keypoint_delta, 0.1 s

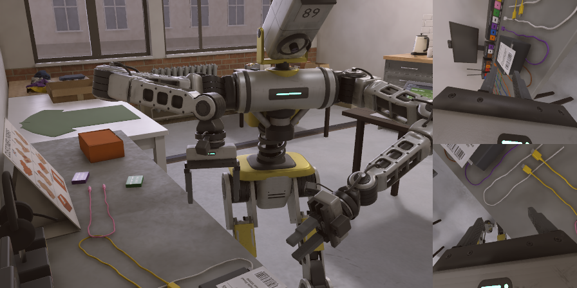R -17 391 796, 2 99 -14, -100 1 -5, 95. L 151 444 663, -78 39 -49, 33 92 20, 34. Base. Camera 563, -1 31 95, 100 2 0

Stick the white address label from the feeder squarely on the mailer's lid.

R500500500 L482527487495491499498490502 B500500500
